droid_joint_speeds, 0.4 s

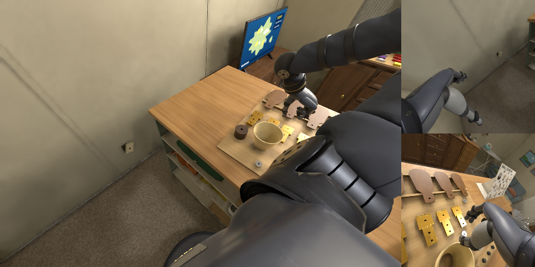R joints 17 126 -49 120 87 -81 147, 215 -597 167, 0 0 -100, -71 -70 0, 40, tips 15 19 124, 24 74 125, 6 74 125, -10 40 66, -21 39 60. L joints 74 93 -46 138 85 -83 47, 380 330 292, 0 0 -100, -100 0 0, 96, tips 15 12 123, 21 -106 124, 4 -106 125, -13 -107 122, -28 -104 102. Torso joints 728. Base. Head -40 50. Camera 109 -49 576, 49 -41 -77, -64 -77 0

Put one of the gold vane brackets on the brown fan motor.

[-0.05, -0.32, -0.58, -0.56, 0.28, 0.22, 0.49, 0.58, 0.000, 0.000, 0.000, 0.000, 0.000, 0.000, 0.000, 0.000, 0.000, 0.000, 0.000, 0.000, 0.000, 0.000, 0.000, 0.00, 0.00, 0.00, 0.00, 0.00, 0.00, 0.00, 0.00, 0.000, 0.000, 0.000, 0.000, 0.000, 0.000, 0.000, 0.000, 0.000, 0.000, 0.000, 0.000, 0.000, 0.000, 0.000, 0.000, 0.000, 0.000, 0.000, 0.00, 0.00]
